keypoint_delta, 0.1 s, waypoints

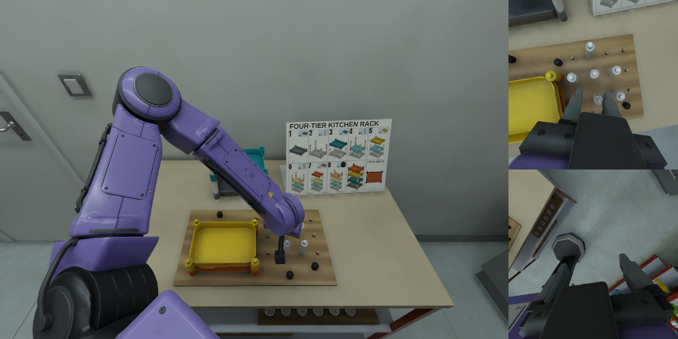R 556 259 -104, 0 100 0, 79 0 -61, 94. L 87 598 370, 12 91 39, 95 1 -33, 38. Base. Head 38 44. Camera 734, 0 69 72, 100 0 0

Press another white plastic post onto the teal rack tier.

R499499500500500501500500501 L513511485503499500504500500 B501500501 E499500
